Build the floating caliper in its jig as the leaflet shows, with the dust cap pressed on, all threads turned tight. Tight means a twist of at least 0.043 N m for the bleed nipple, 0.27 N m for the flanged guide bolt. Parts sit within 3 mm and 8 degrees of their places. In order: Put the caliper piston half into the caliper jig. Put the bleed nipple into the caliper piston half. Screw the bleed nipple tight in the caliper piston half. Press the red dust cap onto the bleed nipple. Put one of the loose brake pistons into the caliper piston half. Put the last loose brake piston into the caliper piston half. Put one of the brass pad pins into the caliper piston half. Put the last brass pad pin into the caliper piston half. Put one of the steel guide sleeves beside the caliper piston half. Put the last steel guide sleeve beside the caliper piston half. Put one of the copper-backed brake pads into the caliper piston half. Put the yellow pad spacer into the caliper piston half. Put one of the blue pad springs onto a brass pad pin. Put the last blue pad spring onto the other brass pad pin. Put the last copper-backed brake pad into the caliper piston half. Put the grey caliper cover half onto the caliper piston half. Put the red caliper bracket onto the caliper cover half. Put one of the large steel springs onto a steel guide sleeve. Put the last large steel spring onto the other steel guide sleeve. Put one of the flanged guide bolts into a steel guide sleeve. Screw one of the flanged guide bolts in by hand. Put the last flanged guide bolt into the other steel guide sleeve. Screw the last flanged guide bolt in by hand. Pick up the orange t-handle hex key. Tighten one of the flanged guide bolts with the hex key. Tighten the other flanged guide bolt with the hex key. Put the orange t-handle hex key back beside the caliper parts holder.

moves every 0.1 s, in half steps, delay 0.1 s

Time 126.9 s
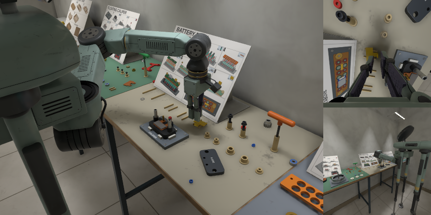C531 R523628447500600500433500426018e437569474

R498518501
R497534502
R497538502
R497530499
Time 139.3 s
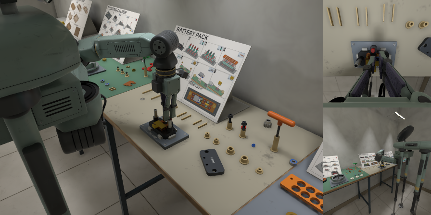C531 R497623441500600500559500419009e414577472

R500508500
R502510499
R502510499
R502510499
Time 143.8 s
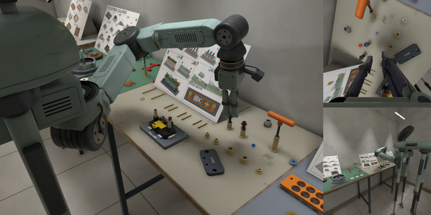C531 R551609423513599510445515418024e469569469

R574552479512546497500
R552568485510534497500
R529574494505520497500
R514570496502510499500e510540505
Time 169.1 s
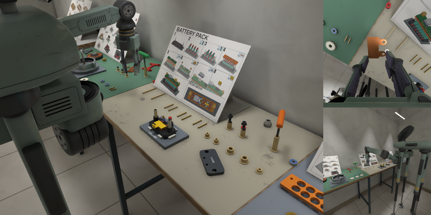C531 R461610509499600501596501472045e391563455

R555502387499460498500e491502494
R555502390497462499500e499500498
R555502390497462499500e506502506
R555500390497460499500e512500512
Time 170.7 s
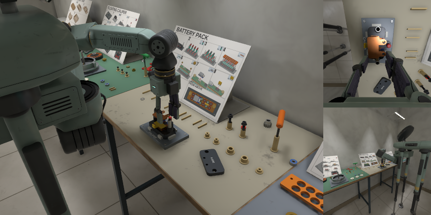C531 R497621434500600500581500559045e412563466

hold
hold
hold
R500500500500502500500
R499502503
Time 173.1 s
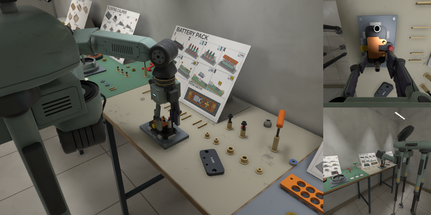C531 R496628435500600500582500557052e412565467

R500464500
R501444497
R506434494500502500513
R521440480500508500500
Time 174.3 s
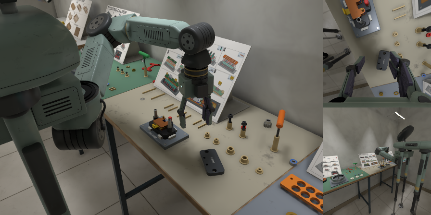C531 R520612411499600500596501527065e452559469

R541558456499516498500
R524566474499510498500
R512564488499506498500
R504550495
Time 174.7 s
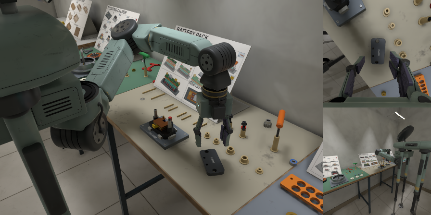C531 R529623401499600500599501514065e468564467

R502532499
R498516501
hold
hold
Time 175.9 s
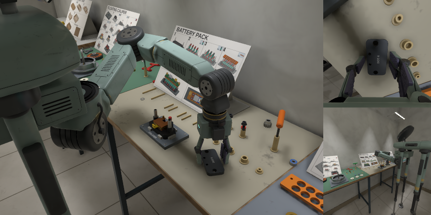C531 R529638400500600500599500513065e470569469

R500500500500500500477
hold
hold
hold
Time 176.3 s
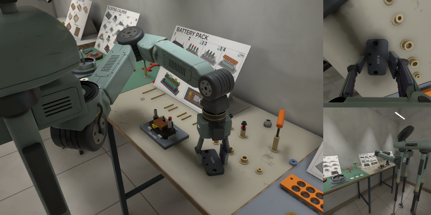C531 R529638400500600500599500513058e470569469

hold
hold
hold
hold
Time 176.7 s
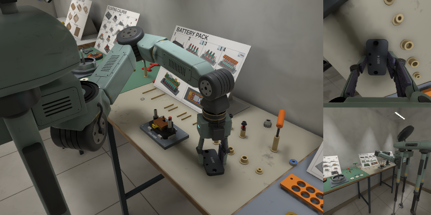C531 R529638400500600500599500513052e470569469

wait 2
R500482500
R500458500500502500500e495490499
R498428504500508500500e489482497
R494406509500516500500e482476497
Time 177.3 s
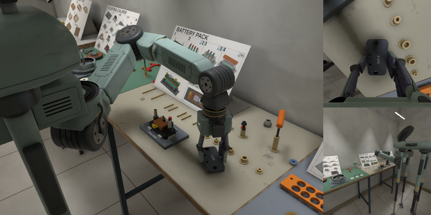C531 R529634400500600500599500513052e470568468

R482394520500538500500
R469398530501560502500
R460426543501580502500
R452452552501596502500e446528523
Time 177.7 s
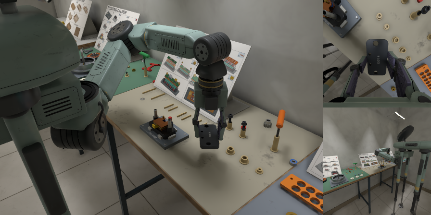C531 R526613404500600500599500487052e464565469

R447480555501602502500e431522521
R447494555501604502500e419506514
R449500554500606500500e412502509
R449500554500604500500e405496501
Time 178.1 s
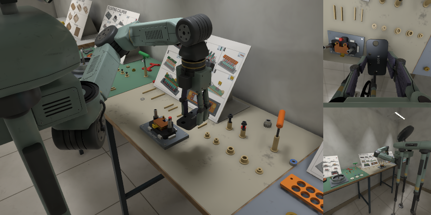C531 R515606416500600500565500424052e450569473

R449500554501604502500e406494496
R449500554501604502500e413500492
R451500553501604502500e413498487
R449500552500602500500e413496480
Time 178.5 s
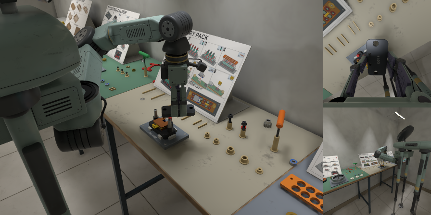C531 R504607427500600500494500400052e430569473

R454498547500592500500e425498480
R460504543500584500500e435502481
R472524531501564502500e450506486
R480544521501544502500e461504486
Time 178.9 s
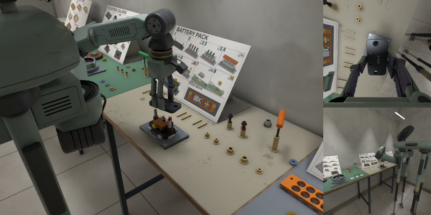C531 R495607438500600499432500426052e413569469

R490544511500522500500e474506492
R495532503
R500516500
hold
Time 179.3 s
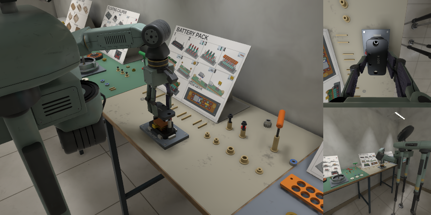C531 R492615441500600500419500442052e407571468

hold
hold
R499500498
R499504498
R499506498
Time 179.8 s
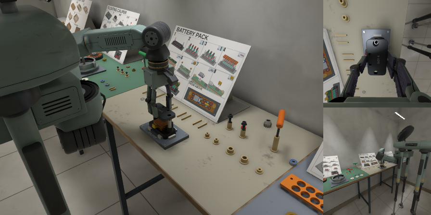C531 R492616440500600500419500442052e407572468

R499508498
R500510500
R500512500
R500512500
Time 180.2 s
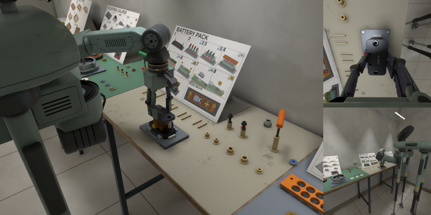C531 R492618440500600500419500442052e407572468

R500510500
R500510500
R500510500
R500508500
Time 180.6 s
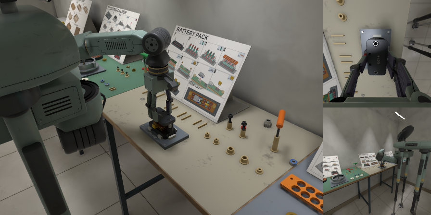C531 R492621440500600500419500442052e407574468

R500506500
R500508500
R500508500
R500508500
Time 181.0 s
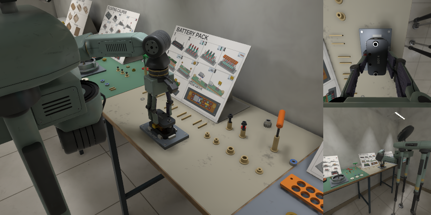C531 R492623440500600500419500442052e407575469

R500510500
R500508500
hold
hold
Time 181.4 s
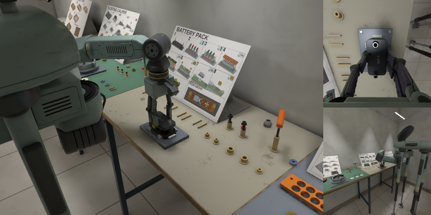C531 R492625440500600499419500442052e407576469

R500500500500500500510
R500500500500500500507
hold
hold
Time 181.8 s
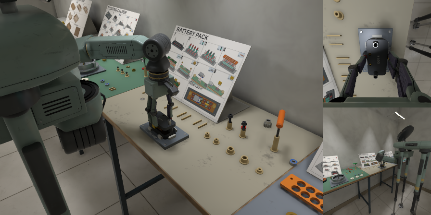C531 R492625440500600499419500442060e407576469

hold
hold
R500488500
R500474500
R500462500
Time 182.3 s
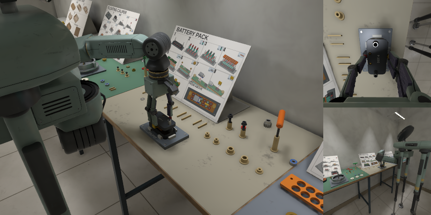C531 R492623440500600500419500442060e407575469

R500458500
R500464500
R500478500
R500488500
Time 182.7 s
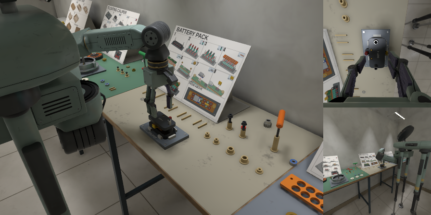C531 R492615440500600500419500442059e407572468

hold
R500500500
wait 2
B500502500
B500505500
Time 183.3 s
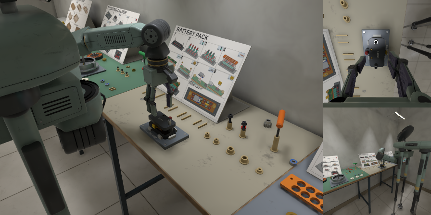C531 R492614440500600499419500442059e407571468

B500508500
B500511500
B500514500
B500518500
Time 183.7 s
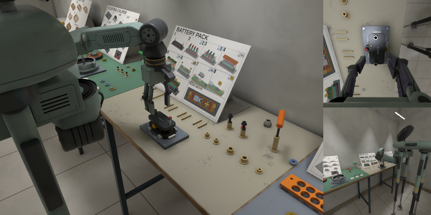C531 R489614443500600500419500442059e405571470

B500521500
B500523499
B500526499
B500529499
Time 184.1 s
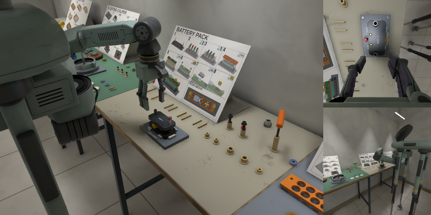C531 R484614451500600500419500442059e400571477

B500532500
B500534500
B500536500
B500538499
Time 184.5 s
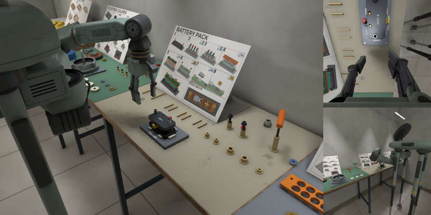C531 R476614462500600500419500442059e393571488

B500540499
B500541500
B500542500
B500544499
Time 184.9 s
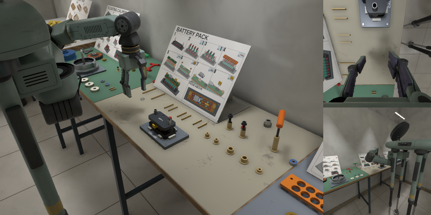C531 R466614476500600500419500442059e383571502

B500544499
B500545500
B500545500
B500546499
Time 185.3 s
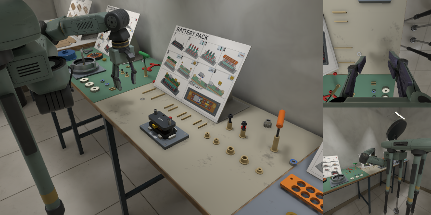C531 R454614491500600500418500442059e372571517

B500546499
B500545499
B499545500
B499544500
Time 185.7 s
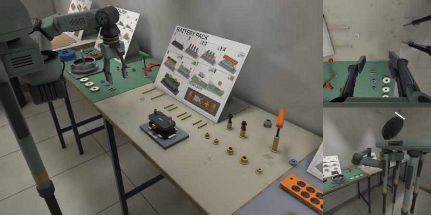C531 R443614507500600499418500442059e360571533

B500543500
B500540499
B500540499
B500538499
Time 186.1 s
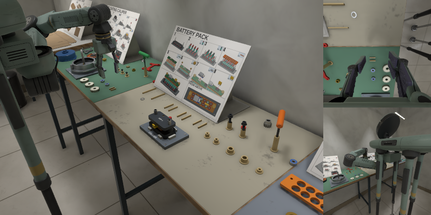C531 R432614521500600499418500442059e349571548

B500536500
B500534500
B500532500
B500530499
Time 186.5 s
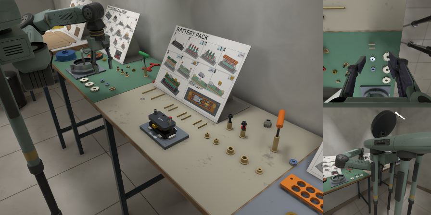C531 R423614533500600499418500442059e340571560

B500527499
B500524500
B500520500
B500517500
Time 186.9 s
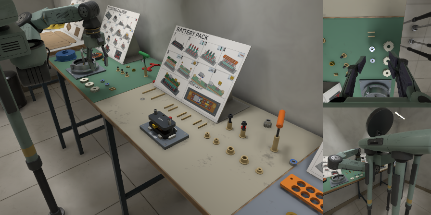C531 R417614543500600499418500443059e333571570

B500514500
B500511500
B500508500
B500505500
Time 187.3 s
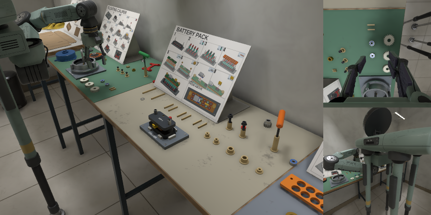C531 R413614547500600499418500443059e330571575

hold
hold
R503480501
R505460504500504500468
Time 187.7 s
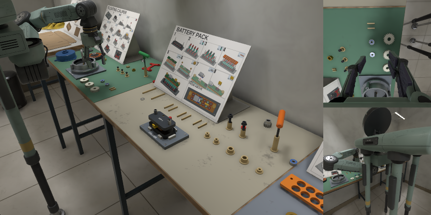C531 R413614548500600499418500443059e329571576

R519440516498512501500
R540430532498522501500
R565448549497534502500e569486517
R583476564497546502500e576478513
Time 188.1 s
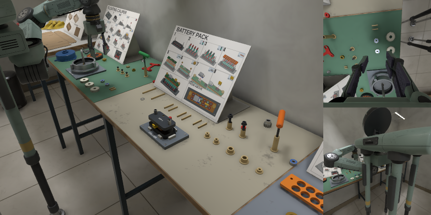C531 R419601552500600498412499453043e335567577

R595494576496552500500e584490515
R596498577496552500500e593508518
R595502576496552500500e590498509
R599504578496554498500e593492502
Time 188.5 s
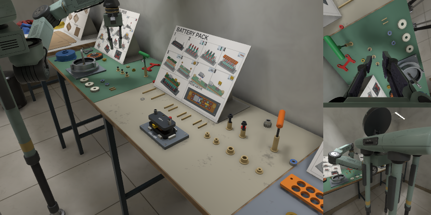C531 R439599568496600494401496488027e353566580

R595504576496552498500e596506500
R593508577496552498500
R587524571496548498500e594510490
R582538565496546498500e588504484
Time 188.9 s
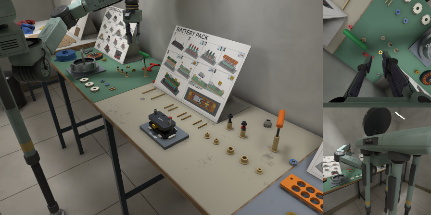C531 R459600584494599491403497526027e374567580

R568554555498538497500
R555570544498530497500
R538580531501520497500
R525582522501514497500
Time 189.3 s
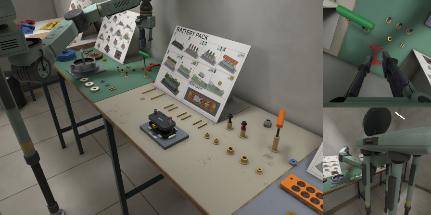C531 R472612594493599489413500550027e390571578

R514580512501508497500
R507572508502504499500
R502556503
R501536502
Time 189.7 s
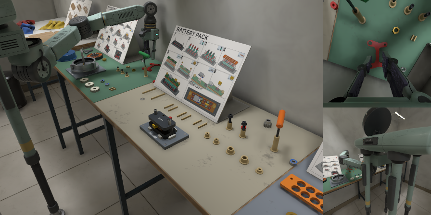C531 R475628597493599490416500554027e393580579

R500518500
hold
hold
R500516500
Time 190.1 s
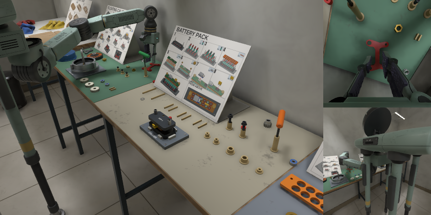C531 R475632597493599490416500554027e392582580

R499530503
R499534503
R500526500
R501516497
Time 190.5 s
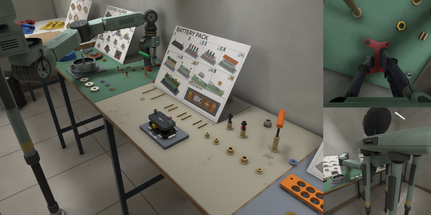C531 R475637597493599490416500554027e392584580

R500506500
hold
R500500500500500500479
hold
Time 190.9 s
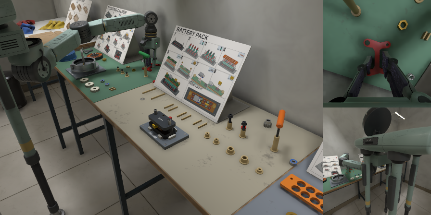C531 R475638597493599490416500554027e392585581

hold
hold
hold
hold
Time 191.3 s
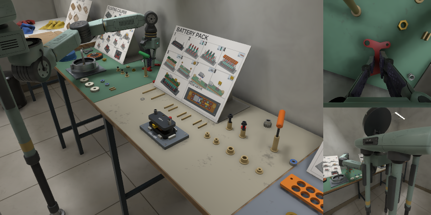C531 R475639597493599490416500554013e392585581

hold
hold
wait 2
R500480500
R499454498
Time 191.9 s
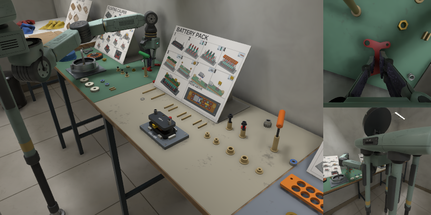C531 R475639597493599490416500554012e392585581

R501422495
R502400487500498500500
R502386476500494500500
R502384461500492500500
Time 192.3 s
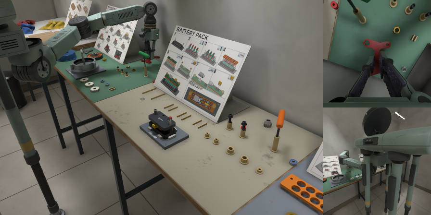C531 R475624596494599490416500554012e393578579

R505390443500488500500
R508404428501484502500
R508418409501480502500
R508436397500478500500
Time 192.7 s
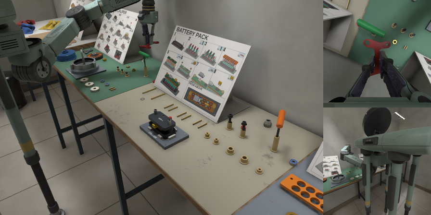C531 R476600584495599490411500546012e394566574

R509454387500476500500
R511470379500474500500
R511484376500472500500e506472482
R510492374497472499500e509472480
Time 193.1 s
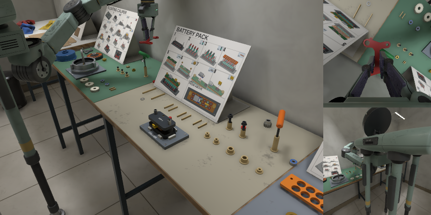C531 R478590561496600491405499530012e395559571

R510498377497474499500
R510502377499474498500e527494483
R512502373500472500500e538502482
R510500374498472501500e549508477
